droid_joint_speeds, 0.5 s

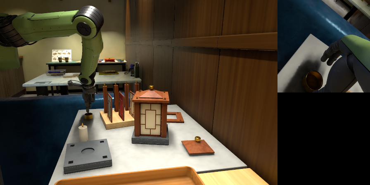R joints -54 104 127 -12 70, 337 -277 61, 0 0 -100, 75 66 0, 66, tips 15 6 124, 24 87 125, 6 87 125, -10 40 66. Torso joints 688. Base. Camera -392 -1035 402, 83 50 -25, 51 -86 0

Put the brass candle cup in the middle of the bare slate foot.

[0.00, 0.00, 0.00, 0.00, 0.00, 0.31, 0.000, 0.000, 0.000, 0.000, 0.000, 0.000, 0.000, 0.000, 0.000, 0.000, 0.000, 0.000, -0.076, 0.000, 0.000, 0.000]
